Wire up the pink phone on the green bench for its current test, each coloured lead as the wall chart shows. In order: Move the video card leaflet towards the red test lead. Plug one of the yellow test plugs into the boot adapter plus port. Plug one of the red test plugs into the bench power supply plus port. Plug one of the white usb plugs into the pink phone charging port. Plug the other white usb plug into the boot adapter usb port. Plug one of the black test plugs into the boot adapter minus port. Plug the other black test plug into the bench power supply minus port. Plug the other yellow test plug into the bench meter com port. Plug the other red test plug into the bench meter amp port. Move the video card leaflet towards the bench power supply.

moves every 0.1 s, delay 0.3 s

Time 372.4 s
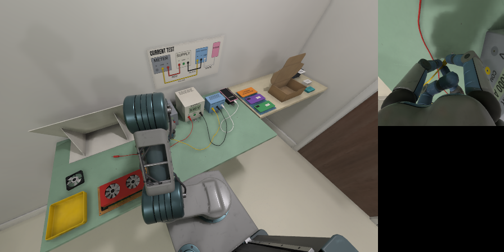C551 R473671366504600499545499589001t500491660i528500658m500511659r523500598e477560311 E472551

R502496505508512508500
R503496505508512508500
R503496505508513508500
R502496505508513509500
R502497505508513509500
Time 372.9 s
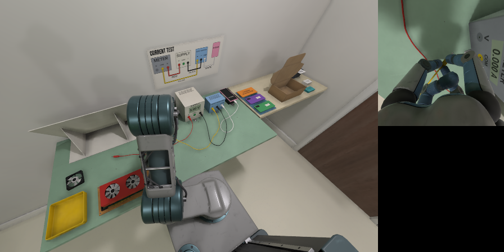C551 R473669368492599512563495578001t500491660i528500658m500511659r523500598e482557307 E472551

R502497506508512508500
R501498506508512508500
R499501509507512508500
R499504511507511507500
R499505510506509506500
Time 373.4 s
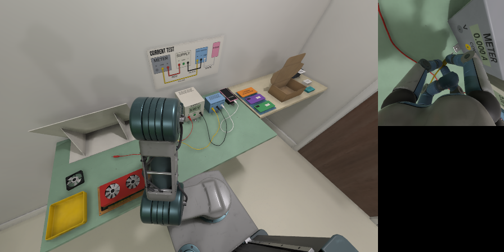C551 R474667372482594530580496560001t500491660i528500658m500511659r523500598e486555302 E472551

R499504508504507504500
R499502505502503502500
R499500502501501501500
hold
hold
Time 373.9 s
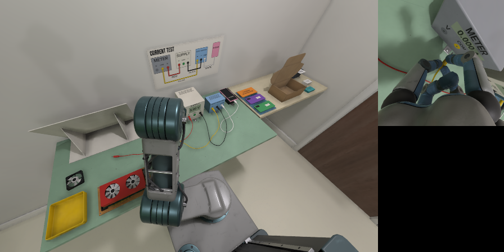C551 R473669377479588542589500545001t500491660i528500658m500511659r523500598e487556304 E472551

R496500504501500500500
R492500509501501500500
R493502509501501500500
R497503507501501500500e499505503
R500504505
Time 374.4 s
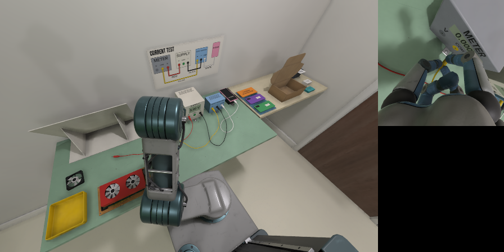C551 R472669378478587544590500545001t500491660i528500658m500511659r523500598e487556304 E472551

R501504503
R501504503
R500504503
R499503503
R499501504
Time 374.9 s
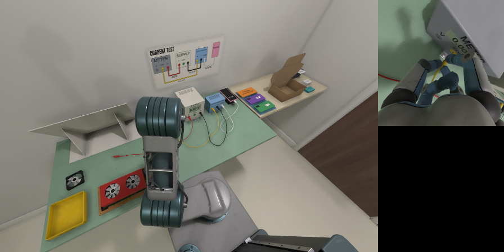C551 R471671381479587545590500543001t500491660i528500658m500511659r523500598e486559306 E472551

Rt500498498i504500500m500493496
Rt500491500i507500500m500492495
Rt500491499i508500499m500491494
R500500501t500494498i503500500m500490494
R500500500t500504495i498500500m500491493
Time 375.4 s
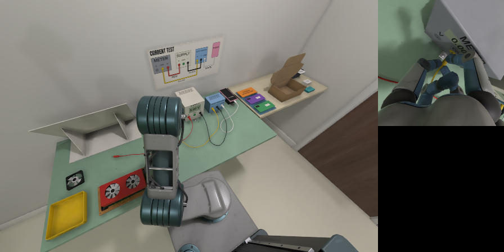C551 R471671383479587545590500543002t500489659i529500658m500510658r523500598e486559308 E472551

Rt500513494m500493495
hold
Rt500509501i497500500m500504503
Rt500509500i496500500m500504503
Rt500509500i495500500m500502503
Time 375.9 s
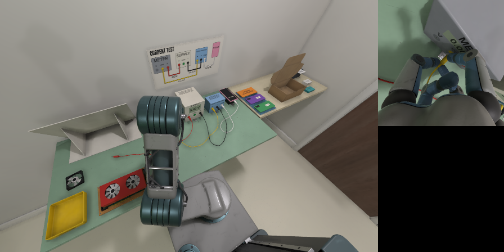C551 R470672383479587545590500543000t500484657i532500657m500503653r523500598e486559308 E472551

Rt500512498i495500500m500499501
Rt500513495i494500499m500494498
Rt500511493m500488494
hold
hold
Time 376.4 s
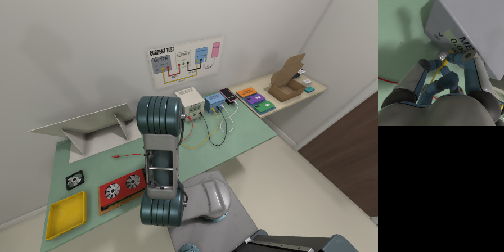C551 R471671383479587545590500543001t500491660i531500658m500512659r523500598e486559308 E472551

hold
R498502502502500501500t500497498i501500499m500491495
R498502504504500503500t500494498i502500498m500489494
R498501506505500503500t500494498i503500498m500488493
R497501507505500502500t500500497m500488492
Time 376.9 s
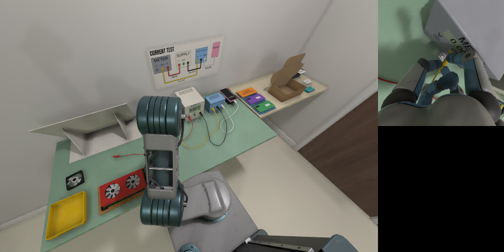C551 R470671383479587545590500543001t500492658i530500658m500511658r523500598e486559308 E472551

R496500507505500502500t500507498i501500500m500490493
R496500508505500502500t500511499i499500501m500494496
R497500510505500502500
R497500510505500502500t500513498i498500501m500509506
R499501505t500506499i502500503m500507505
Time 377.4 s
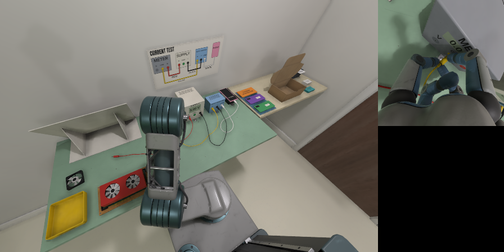C551 R469672384475582552590500543000t500483658i533500656m500501651r523500598e488560309 E472551

R500501504t500502498m500504502
Rt500498498i508500503
Ri514500504m500499499
Rt500500499i516500504m500499500
Rt500501500i516500504
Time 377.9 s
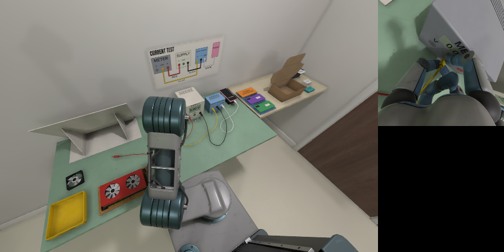C551 R469672387473578556590500543000t500491658i525500656m500506655r523500598e488562310 E472551

R499500503i516500504
Ri516500504
hold
Ri512500504
Ri497500502
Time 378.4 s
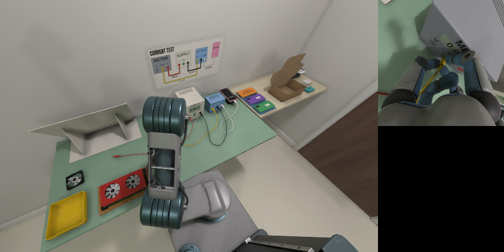C551 R469672386473578556590500543000t500489658i527500657m500506655r523500598e488562310 E472551

Ri493500501
Rt500504499i493500501
Rt500506499i493500501
Rt500508498i492500499
Rt500509496i491500497
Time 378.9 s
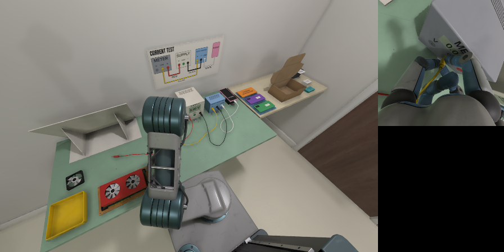C551 R469672387473578556590500543000t500488658i524500658m500506655r523500598e488562310 E472551

Rt500510494i493500496
Rt500510492i496500497
Rt500508492i498500497
hold
hold
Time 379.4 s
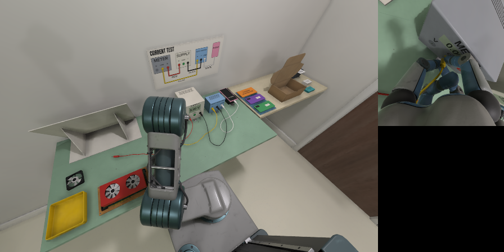C551 R469672386473578556590500543000t500491658i524500659m500507655r523500598e488561310 E472551

hold
hold
hold
hold
hold
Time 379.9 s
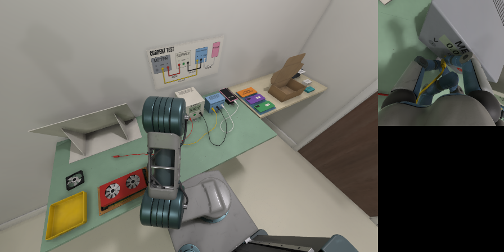C551 R469672387473579556590500543000t500492655i524500658m500507655r523500598e488562311 E472551

hold
hold
hold
hold
hold
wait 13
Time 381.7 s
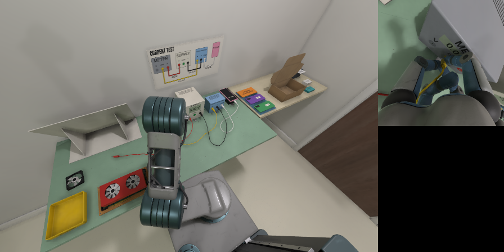C551 R469672387473579556590500543000t500492655i524500658m500507656r523500598e488562311 E472551

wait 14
R501499497
R503499492
R505500488500497500500t500498504i496500499
R505501487500494500500t500501504i492500499
R502502488500490501500t500503502i490500498
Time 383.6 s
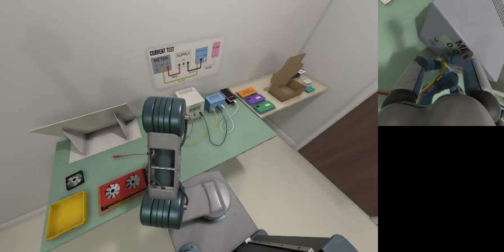C551 R469672385473578556590500543000t500492654i525500658m500507656r523500598e489561310 E472551

R499502489500487501500t500502502i489500497
R499502490501484501500t500501500i487500495
R499502489501482501500t500501498i486500494e515503511
R498502488500481501500e514502514
R497502488500481501500
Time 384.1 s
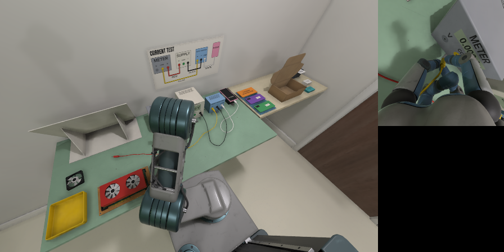C551 R470673379464578551582500558000t500490660i524500659m500507656r523500598e493561309 E472551

R498502487501481501500
R498502487501481501500e512505513
R498502489500482501500
R498503490500483501500
R499504490500486501500
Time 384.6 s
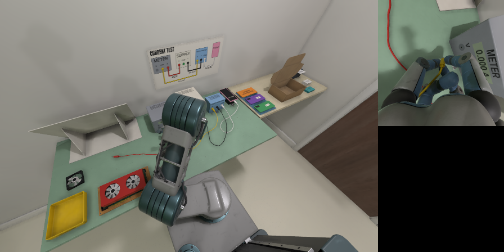C551 R468674372447576537557499582000t500489659i523500659m500506655r523500598e500563314 E472551

R499505492500489501500
R500507495500494500500
R501509495500497500500
R502510495e505503508
R502509497e505502510
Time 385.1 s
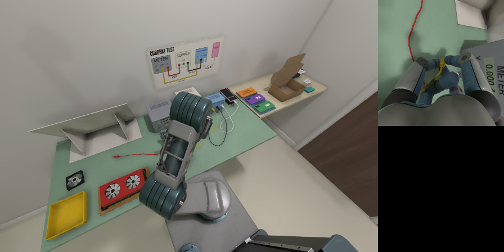C551 R467676366438575523534499594000t500489659i523500659m500506655r523500598e504566319 E472551

R501505499
hold
hold
R500500500
Rt500491499i508500500m500507500
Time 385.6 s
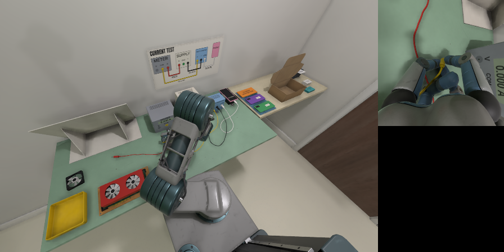C551 R467680365438575522532499595000t500489659i523500659m500506655r523500598e507568322 E472551

Ri507500499
Rt500491498i507500499m500507500
Rt500488499i505500500m500508501
Rt500493501i502500501m500509502
Rt500498501i501500500m500510502
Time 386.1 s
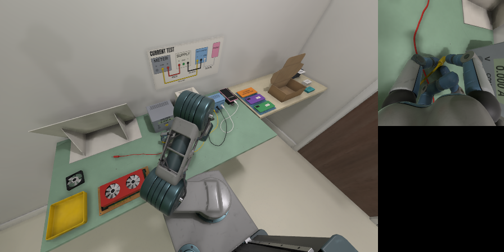C551 R468680365438575522532499595011t500481658i529500658m500512655r523500598e507568322 E472551

hold
hold
hold
Rt500501499
hold
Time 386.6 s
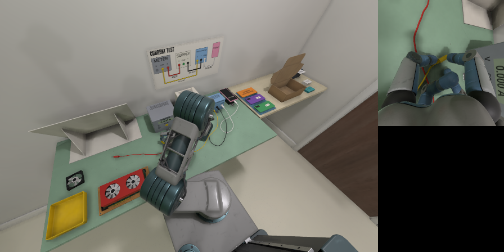C551 R467680365438575522532499595030t500475658i532500658m500523657r523500598e507568322 E472551

Rt500501500
hold
R500499500t500492500m500508500r487500530
R500491500499501499500t500480500i512500500m500519500r438500559
R500484500498501498500t500481500i513500499m500519500r435500552
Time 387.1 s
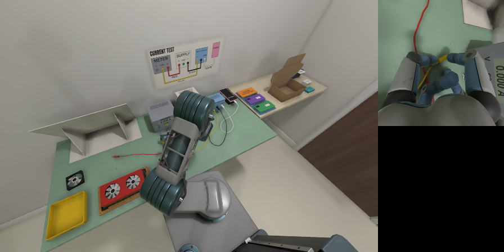C551 R468680365438575522532499595029t500476657i532500658m500524657r523500598e507568322 E472551

R499486499497502494500
R498492499495504490500r474500508
R496495498493505487500i502500500r490500502
R496496498492505485500
R497497499492506484500r498500500
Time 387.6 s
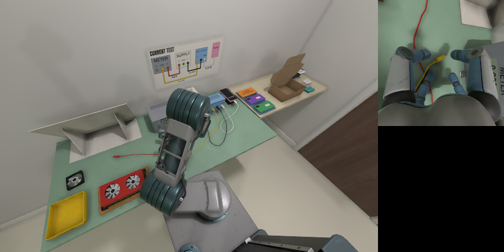C551 R467675364444580521535501594069t500456658i544500657m500544658r462500656e502563318 E472551

R496497499492506484500
R496496498492506484500
R496496498492506484500
R496497499492506484500
R496498499492505484500
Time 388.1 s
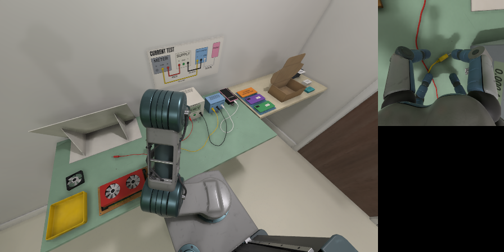C551 R466673363469594512545503589070t500455658i545500657m500545658r455500657e489557311 E472551

R497498499492505485500
R497498499493505486500
R498498499495504489500
R498499499496503491500
hold
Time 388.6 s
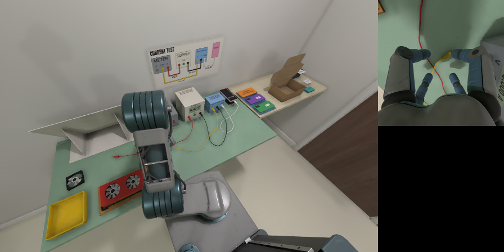C551 R465672362498600499555502583070t500455658i545500657m500545658r455500657e478557310 E472551

hold
hold
Rt500511500m500490500r509500500
Rt500513502m500494502r506500502
Rt500513501m500494502r516500496
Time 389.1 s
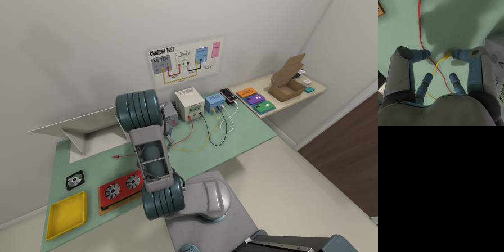C551 R465672362508600494558500581070t500455658i545500657m500545658r455500657e473559313 E472551

Rt500514499m500493501r516500495
Rm500491500r515500495
Rm500490499r515500494
Rm500489498r514500493
Rr514500492
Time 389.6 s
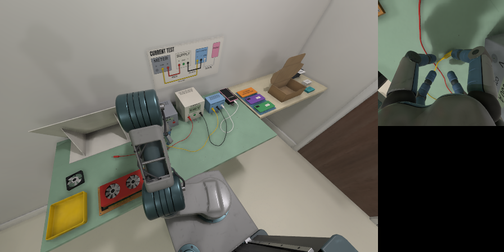C551 R465672362508600494558500581042t500474658i545500657m500535659r472500654e473559313 E472551

Rr513500492
Rr513500491
Rr512500490
Rm500499500r512500490
R500501500500501500500r511500489
